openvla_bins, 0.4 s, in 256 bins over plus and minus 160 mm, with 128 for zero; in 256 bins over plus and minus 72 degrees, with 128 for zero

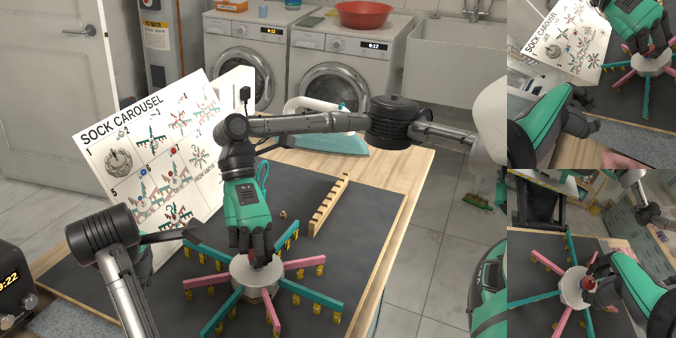R 4 149 823, -2 86 51, 31 49 -81, 30, tips 15 24 124, 24 70 125, 6 68 125, -10 40 66, -21 39 60. L -169 182 694, 0 85 52, 18 51 -84, 24, tips 15 -27 124, 23 -67 125, 6 -66 126, -10 -40 66, -22 -39 60. Base. Camera 648, 0 -86 -52

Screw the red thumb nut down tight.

128 128 128 128 139 134 31 129 132 127 127 124 128 128 127 127 128 128 126 128 128 127 128 128 128 128 128 128 64 128 128 128 128 128 128 128 128 128 128 128 128 128 128 128 128 128 128
